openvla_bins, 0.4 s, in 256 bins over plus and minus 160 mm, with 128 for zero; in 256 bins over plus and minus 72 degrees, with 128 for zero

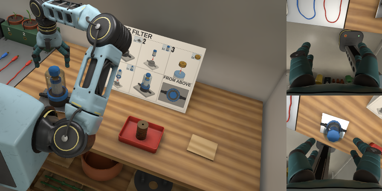R -340 -128 1021, -11 71 70, 98 -2 18, 91, tips 19 -54 131, 19 54 131, -19 53 131, -19 -54 131. L -683 -102 953, -11 71 69, 97 23 -9, 112, tips 19 66 131, 19 -66 131, -19 -66 131, -19 66 131. Base. Camera 896, 11 -71 -69

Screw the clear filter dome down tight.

139 124 94 131 111 111 208 128 128 128 128 128 128 128 128 128 128 128 128 128 128 128 128 128 128 255 128 128 128 128 128 128 128 128 128 128 128 128 128 128 128
